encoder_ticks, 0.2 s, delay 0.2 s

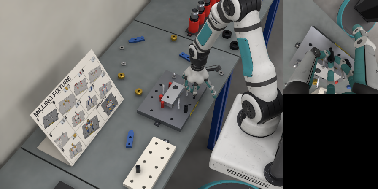R joints 36 27 130 0 23 -108, 372 -228 84, 0 0 -100, 31 95 0, 14, tips 0 -15 145, 90 -29 145, 9 12 145, -8 11 145, -89 -29 145. Torso joints 772. Base. Camera 25 975 1497, 30 -58 -76, -90 -44 -2
2458,2358,3531,2043,2304,824,14,0,-15,145,90,-29,145,9,12,145,-8,11,145,-89,-29,145,772,0,0,2048

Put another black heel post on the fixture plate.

2457,2374,3527,2042,2292,824,0,0,6,131,89,-29,145,-2,-5,132,2,-3,133,-89,-29,145,772,0,0,2048
